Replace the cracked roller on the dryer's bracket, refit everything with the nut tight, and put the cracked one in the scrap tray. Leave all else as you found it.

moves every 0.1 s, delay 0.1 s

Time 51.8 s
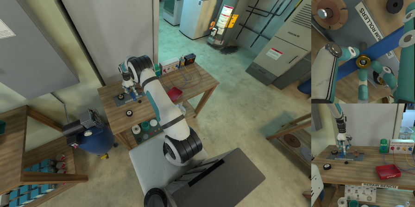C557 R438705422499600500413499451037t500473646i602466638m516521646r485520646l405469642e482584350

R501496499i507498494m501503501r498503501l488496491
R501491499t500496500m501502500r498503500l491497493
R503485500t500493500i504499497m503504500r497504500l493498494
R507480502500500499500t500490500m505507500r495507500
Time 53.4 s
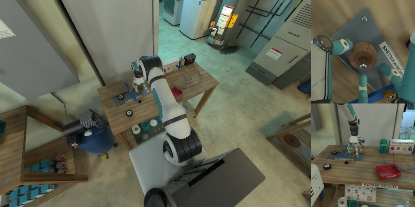C557 R460711434500600499412500452070t500457646i613463629m525535647r475534647l387463629e492589357

R501508499t500502500m498498500r502498500
Rt500504500m497496500r503496500
Rt500504500m497496500
Rt500504500m497496500r503496500
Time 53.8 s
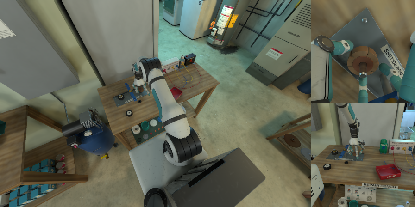C557 R460714434500600500412500452064t500459646i613463629m523533647r477532647l387463629e492591358

Rt500504500m497496500r503496500
Rt500504500m497496500r503496500
Rt500504500m497496500r503496500
Rt500504500m500499500r500501500
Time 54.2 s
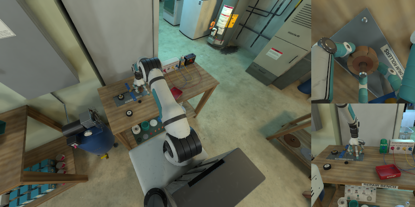C557 R460714434500600500412500452055t500464646i613463629m520528647r479529647l387463629e492591358

R501497500t500505498i499500501m497496498r503496498l501501501
R501492500t500511496i495501504m493491496r507490496l506502505
R500483499t500516493i494502505m490486493r510485493
R501474499501499500500i494502505l506502505
R501469499t500517493i494502505m490487494r510486494l506502505
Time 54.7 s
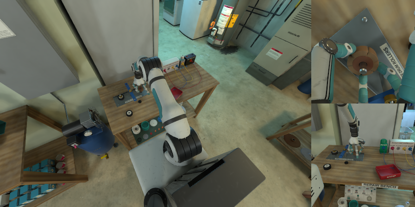C557 R460711434500600500412500452052t500466646i609464632m520527646r480528646l391465633e492589357

R502467500500499500500i494502505l506502505
R507471499499498500500i494502504l506502504
R518481497500497500500i494502504l506502504
R530491495500496500500i494502504l506502504
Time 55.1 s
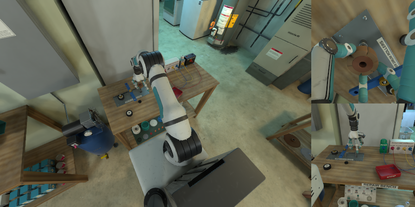C557 R461698434500600500413500450052t500466646i602467638m520527646r480527646l398467638e494581354

R543496494500494500500i493502504l507502504
R551498493500493500500i493502504l507502504
R555499491500492500500i493502504l506502503
R555499491499492500500i495502503m490488494l505502503
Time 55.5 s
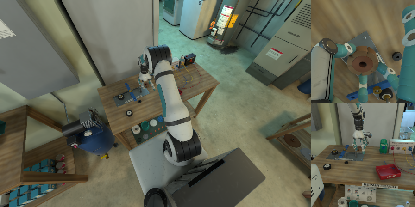C557 R477696432500600500418500443052t500466646i595469642m520527646r480527647l406469642e501573353

R555498492499492500500
R555498492500492500500
R554499491500492500500
R554499491500493499500
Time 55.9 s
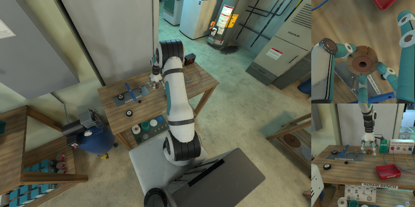C557 R500696429500600500425500434052t500466646i590471645m519527646r480527647l410471645e513567352

R554499492500493499500
R554499492500492500500
R554500492500492500500
R549504492500493500500
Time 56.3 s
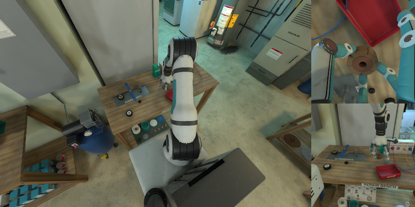C557 R523696426500600500433500425052t500466646i590471645m519527646r480527647l410471645e524564351

R537514493500494499500
R524521495500495499500
R512519498500496499500
R504512499
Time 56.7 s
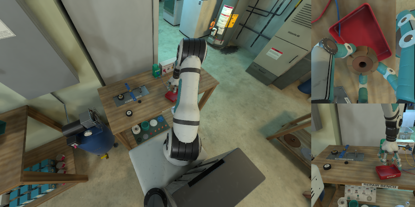C557 R539702423500600500441500420052t500466646i590471645m519527646r480527647l411471645e531567352

R500505499
hold
hold
hold
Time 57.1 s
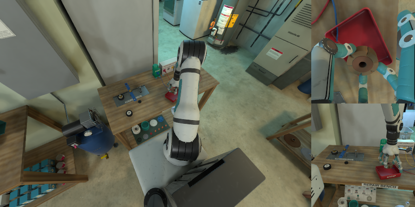C557 R540706423500600500442500419052t500466646i590471645m519527646r480527647l411471645e532569354

hold
R499499499
R498499498
hold
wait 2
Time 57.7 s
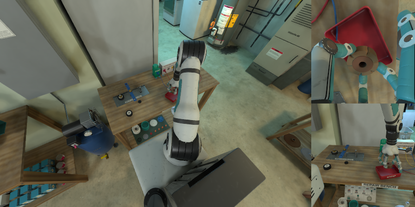C557 R540706423501600500442500419052t500466646i590471645m519527646r480527647l411471645e532569354

R500503499
R500509499501499501500
R500518498
R500525498
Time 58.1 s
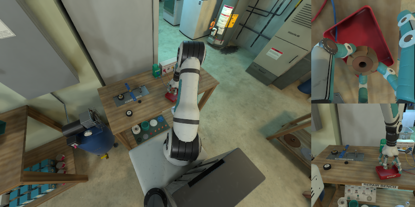C557 R539709423500600500443500418052t500466646i590471645m519527646r480527647l411471645e532570354

R499526499i499500500m490489495
R499522499
R500515498
R500509498t500513495m492491496r508490495
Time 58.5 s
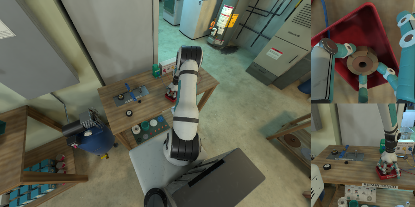C557 R539719423500600500443500418052t500466646i589471645m519527646r480527647l411471645e533577358

R500503499t500504499m497497499r503496499
Rt500499500m501500500r500501500
Rm501501500
Rr500501500
Rt500499500m500501500r499501500
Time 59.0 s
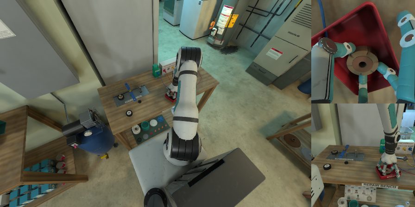C557 R539721423500600500443500418055t500464646i589471645m520528647r479529647l411471645e533579359

Rt500497500m501503500r498502500
Rt500494500i508497496m504505500r496505500l492497496
Ri516495491r497504500l487496492
Rt500498500i516495491m502503500l484495489
R500498499i513496491l486495490
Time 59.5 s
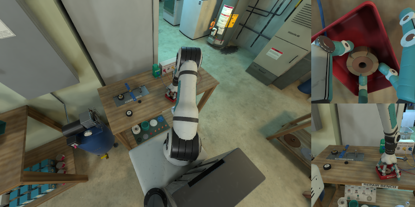C557 R539721423500600500443500418065t500459646i595469642m523532647r476533647l404469642e533579359

R500493499i509497492l489496491
R500486499i507498494l493497494
R500474499i505498495l497499497
R498464498t500498500i503499497m502502500r499501500
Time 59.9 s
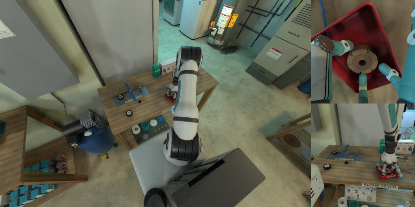C557 R539719423500600500443500418066t500459646i609464632m524533647r475534647l391464633e533577358

R492460495t500497500r499502500l496499496
R483463491
R470474484i501500499
R460485478499500500500l497499498
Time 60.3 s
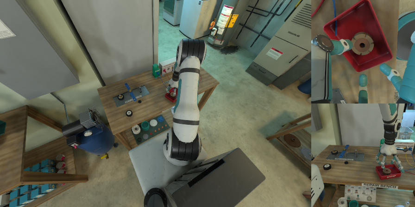C557 R536703421500600501443500418071t500456646i612463629m525535647r475535647l390464632e530566352

R454494476
R452498475l497499497
R452500475
R453499475
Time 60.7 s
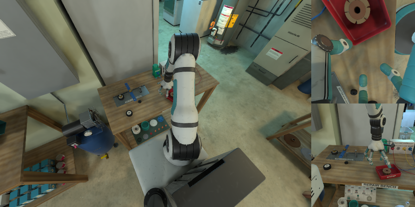C557 R517700412500600500443500418072t500456646i613463629m525535647r474535647l388464630e521559346

R453499474
R452499475
R452499475
R453499475
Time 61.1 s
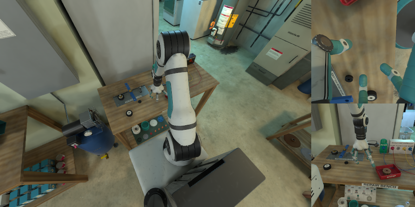C557 R497700401500600500443500418072t500456646i613463629m525535647r474535647l387463629e510555342

R453499475
R453499475
R453499475
R453499475
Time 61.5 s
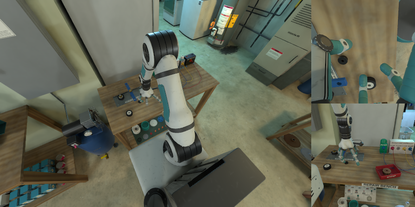C557 R477700391500600500443500418072t500456646i613463629m525535647r474535647l387463629e500553337

R453499476
R454499476
R454499476
R456501476
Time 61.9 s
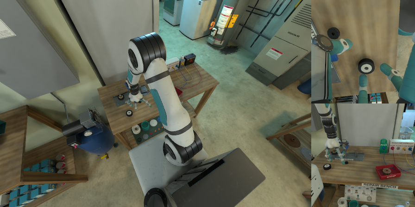C557 R456700380500600500443500418072t500456646i613463629m525535647r474535647l387463629e490554331

R464507480
R474513486
R486515492
R495514497
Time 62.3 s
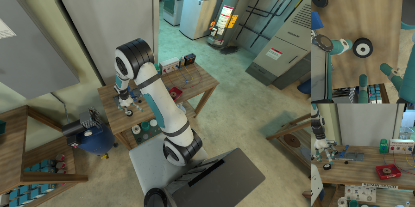C556 R441703372500600500443500418072t500456646i613463629m525535647r474535647l387463629e481557329

R500508499
hold
hold
hold
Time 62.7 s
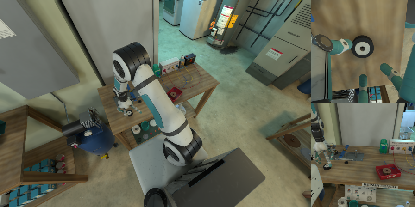C557 R439707371500600500443500418072t500456646i613463629m525535647r474535647l387463629e478560329

hold
R502499500
R503499500
R503499500
hold
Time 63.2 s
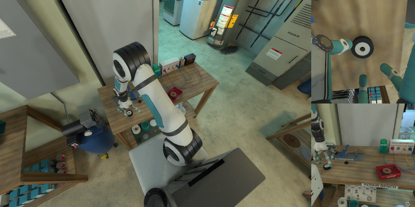C557 R439707371500600500443500418072t500456646i613463629m525535647r474535647l387463629e479560330

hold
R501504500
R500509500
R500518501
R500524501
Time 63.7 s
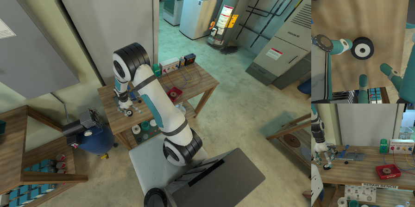C557 R439709372500600500443500418072t500456646i613463629m525535647r474535647l387463629e478561331

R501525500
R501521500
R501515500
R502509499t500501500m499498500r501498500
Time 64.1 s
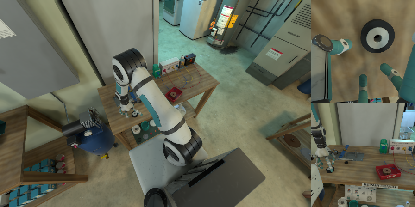C557 R439719372500600500443500418072t500456646i613463629m525535647r474535647l387463629e474568334

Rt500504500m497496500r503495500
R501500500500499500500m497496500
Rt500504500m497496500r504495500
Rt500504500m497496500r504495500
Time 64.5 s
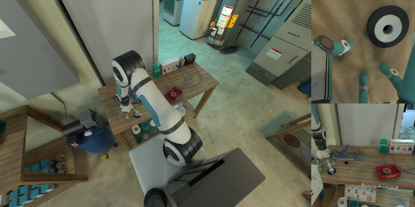C557 R439721372500600500443500418065t500459646i613463629m523532647r476532647l387463629e473570335

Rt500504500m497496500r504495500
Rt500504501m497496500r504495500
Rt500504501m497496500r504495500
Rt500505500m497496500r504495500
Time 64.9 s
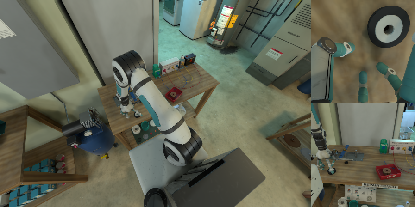C557 R439722372500600500443500418053t500464646i613463629m520528647r481527647l387463629e473570335

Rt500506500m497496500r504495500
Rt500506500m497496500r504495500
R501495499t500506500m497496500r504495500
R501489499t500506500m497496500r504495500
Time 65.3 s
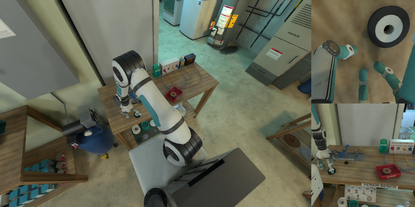C557 R439722372500600500443500418040t500470647i613463629m517524647r485521647l387463629e473570335

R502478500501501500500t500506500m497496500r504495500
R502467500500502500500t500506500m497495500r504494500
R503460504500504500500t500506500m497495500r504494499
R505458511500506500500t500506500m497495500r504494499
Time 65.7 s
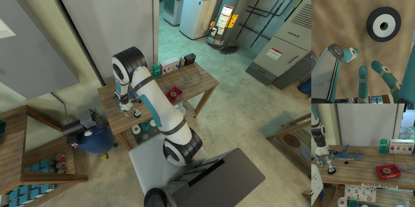C557 R439713372500600500442500418027t500477647i613463629m514519647r489515648l387463629e476564332

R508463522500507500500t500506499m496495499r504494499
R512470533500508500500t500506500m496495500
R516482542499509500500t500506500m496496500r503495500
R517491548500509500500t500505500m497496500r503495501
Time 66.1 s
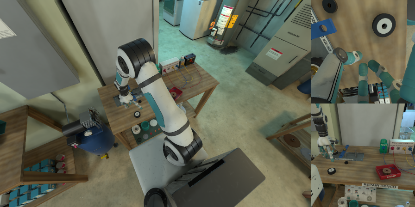C556 R442698381500600500434500425013t500485647i613463629m510513647r494509647l387463629e483557331

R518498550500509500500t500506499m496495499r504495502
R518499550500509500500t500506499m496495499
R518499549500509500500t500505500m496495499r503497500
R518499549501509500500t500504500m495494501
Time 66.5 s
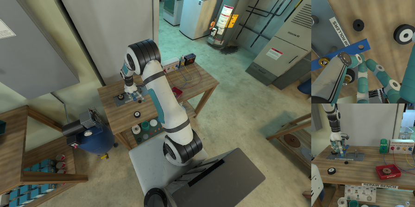C557 R449696402500600499425499434002t500491646i613463629m508509647r495505650l387463629e488562339

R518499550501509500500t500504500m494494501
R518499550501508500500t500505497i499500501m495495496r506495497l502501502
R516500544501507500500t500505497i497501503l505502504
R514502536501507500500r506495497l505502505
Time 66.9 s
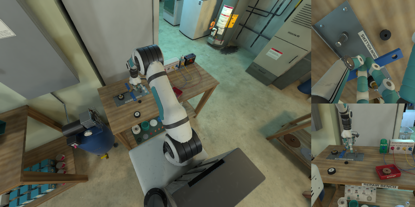C557 R456696423500600500417500444000t500494648i613463629m506507651r494505651l387463629e491573349

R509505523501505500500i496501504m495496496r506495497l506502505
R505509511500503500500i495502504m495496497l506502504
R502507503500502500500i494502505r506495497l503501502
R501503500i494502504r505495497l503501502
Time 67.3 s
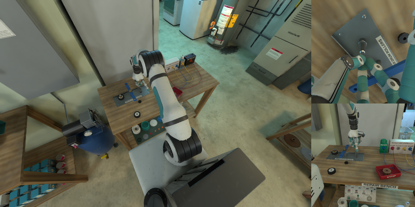C557 R459698434500600499413500451000t500494647i609465633m507506648r495505651l394466635e493581354

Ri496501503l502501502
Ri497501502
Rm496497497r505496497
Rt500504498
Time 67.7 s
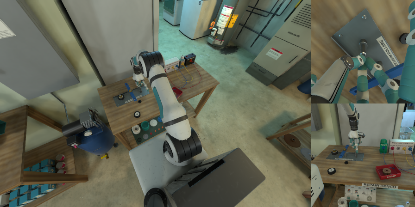C557 R459699434500600500413500452000t500494647i603467637m507506648r495504650l397467638e493582355

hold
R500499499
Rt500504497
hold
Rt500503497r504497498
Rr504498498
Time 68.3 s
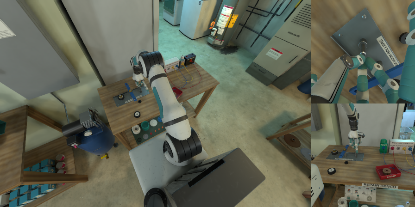C557 R459699434500600500413500452000t500493647i602467638m508505647r495503650l398467638e493582355

R501497499t500502498m496499498r503499499
R501493497500499500500t500490501i503499498m504508500r496510502l497499497
R500490491500498500500t500471502i508498494m511519501r484526502l492497493
R500492480500497500500t500465500i509497493m518527501r479534497l490496491
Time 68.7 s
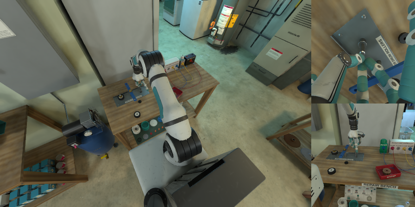C557 R459698433500600500413500451005t500488647i603466637m509508647r494506651l397467637e493581354

R499495468500496500500t500474498i508497493m514521499r481528496l493497494
R499497457500495500500t500486498m511516499l496499497
R499498450500495500500
R499499448500494500500t500498500i501500499r498502499l499500499
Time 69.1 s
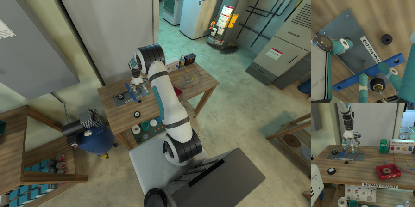C557 R459696419500600500416500445069t500456646i612463629m525532647r475536647l388464630e493571348

R499499448500494500500
R498499448500494500500m500501500
R498499448499494500500
R499500448499494500500t500501501r500499500
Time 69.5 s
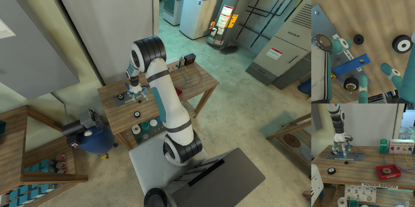C557 R458696397500600501421501438073t500455646i613463629m527535647r474537647l388464629e492559338

R499501449499494500500
R499505451500495500500t500501500
R499512457500495500500
R500522468499495500500
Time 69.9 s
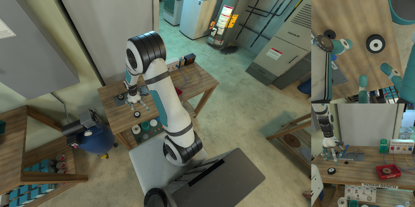C556 R457698376500600501427501432072t500456647i613463629m526535647r474536647l388464629e490551329

R500527481499496500500
R501523491499497501500
R501514497500498501500
R502505499
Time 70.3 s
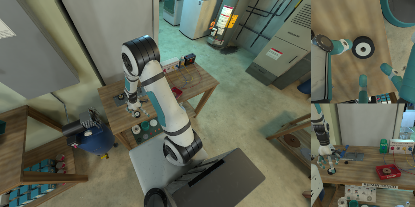C557 R456708369500600500431500428072t500456646i613463629m526535647r474536647l388464629e486555330

hold
hold
hold
R501503500
R501508500
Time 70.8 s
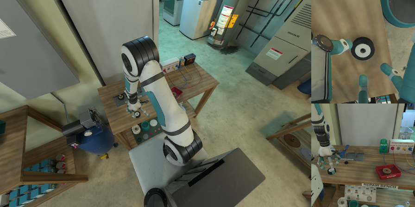C557 R456709369500600500431500428072t500456646i613463629m526535647r474536647l388464629e485556331

R501516501
R501521501
R502521500
R501517500500500500500
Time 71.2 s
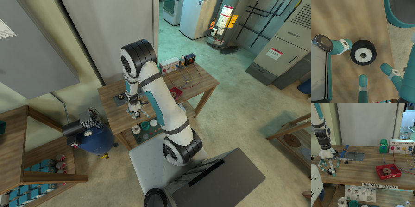C557 R456715369500600500431500428072t500456646i613463629m526535647r474536647l388464629e483560334

R501512499
R501508499t500501500m498499500r501498500
Rt500505500m496496500r503496500
Rr503496500
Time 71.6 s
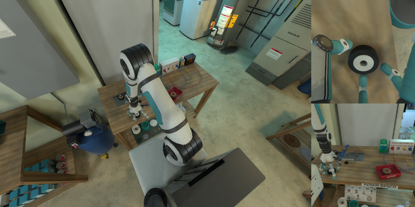C557 R456721369500600500431500428072t500456646i613463629m526535647r474535647l388464629e481565337

Rt500505500m497496500r503496500
Rt500504500m497495500r503496500
Rt500504500m497496500r503496500
Rt500504500m497496500r503496500
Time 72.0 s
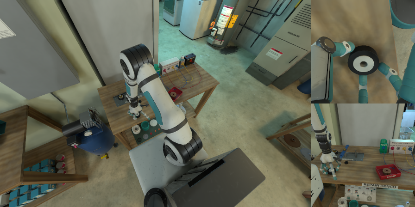C557 R456721369500600500431500428060t500462646i613463629m522531647r478531647l388464629e481565337

Rt500504500m497495500r503496500
Rt500501500m499498500r501499500
R501494500t500507497i498501502m496494497r504495497l501500501
R501487500t500514494i496501504m492490494r507490495l503501503
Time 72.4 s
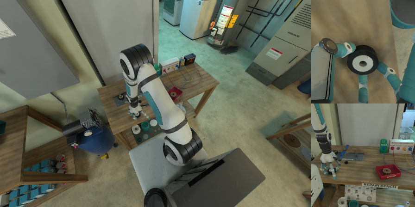C557 R456721369500600500431500428055t500464647i613463629m521528648r479528647l388464629e481565337

R501474500t500518492i494502505m490487493r509487494l505502505
R502464501500501500500i494502505l506502505
R502458506500503500500i494502505l506502505
R502458514500504500500i494502505l506502505
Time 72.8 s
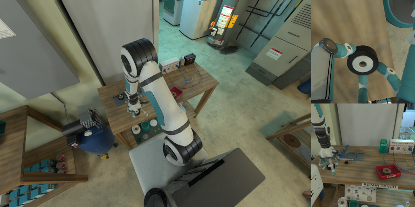C557 R457710369500600500430500429052t500466646i607465634m520527646r480527646l393465634e484558333

R502465526500505500500i494502504l506502504
R503474538500506500500i494502504l506502504
R504485547500506500500i494502504r510488494l507502504
R504494551500506500500i493502504l507502504
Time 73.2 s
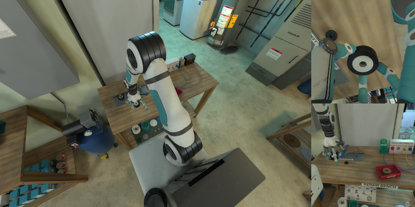C556 R457696382500600500425500434052t500466646i600468639m520527646r480527646l400468639e490552330

R504498552500506500500i493502504l507502504
R504499552500506500500i494502504l506502503
R504499552500506500500i494502503l505502503
R504499553501506500500
